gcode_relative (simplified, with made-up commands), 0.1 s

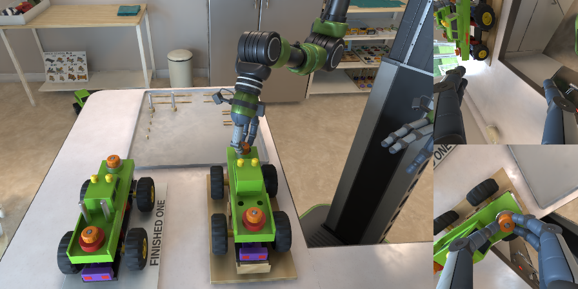R 535 -140 1084, -3 -2 -100, -91 -42 3, 20, tips 0 -18 143, 12 19 146, -12 19 146. L 298 141 1100, 65 -24 -72, -68 25 -69, 126, tips 0 75 145, 12 -74 147, -12 -74 147. Base. Camera 965 287 1567, -49 -61 -63, -78 63 0

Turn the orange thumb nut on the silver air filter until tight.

T1 G91 G1 X0.3 Y-0.1 Z0.4 A0.0 B0.0 C0.0 S24.7
T1 M100 (thumb) 0.0 -2.9 0.4
T1 M100 (index) 0.0 2.6 0.3
T1 M100 (middle) 0.0 2.1 0.4
T2 G91 G1 X0.3 Y-0.2 Z-0.1
